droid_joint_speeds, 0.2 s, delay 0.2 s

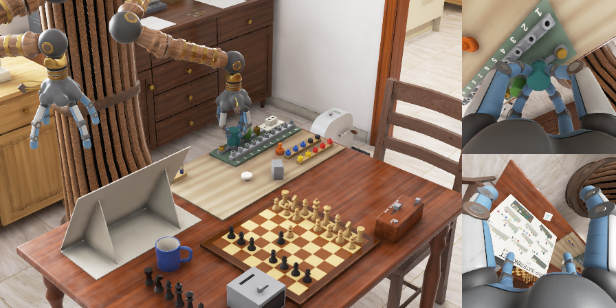R joints 96 78 -90 129 81 -98 -58, 450 -498 1089, 0 0 -100, 0 100 0, 195, tips 0 -110 179, 109 0 179, 0 109 179, -109 0 179. L joints -64 77 125 120 -59 -69 31, 489 196 839, 0 0 -100, 12 -99 0, 41, tips 0 30 179, 31 -2 179, 0 -31 178, -30 0 178. Torso joints 442. Base. Camera 2087 -1455 2042, -61 62 -49, 72 70 -1

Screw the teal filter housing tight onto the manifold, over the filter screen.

[0.00, 0.00, 0.00, 0.00, 0.00, 0.00, 0.00, 0.00, 0.000, 0.000, 0.000, 0.000, 0.000, 0.000, 0.000, 0.000, 0.000, 0.000, 0.000, 0.000, -0.26, -0.45, -0.25, -0.01, 0.20, -0.45, -1.76, 0.86, 0.000, 0.000, 0.000, 0.002, 0.006, 0.001, 0.000, 0.000, 0.000, 0.000, 0.000, 0.000, 0.000, 0.000, 0.000, 0.00]
